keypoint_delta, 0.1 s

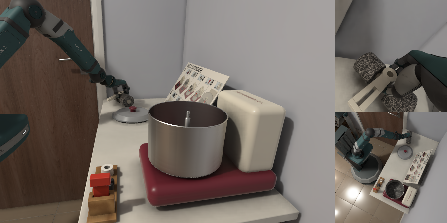R -245 316 1144, 15 92 36, 54 -38 75, 24, tips 15 26 125, 23 67 126, 4 62 124. Base. Camera 1149, 1 33 94, 100 -4 0

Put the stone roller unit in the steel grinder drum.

R517478511480500493468519470t503530489i497477491m500494498 B500500500
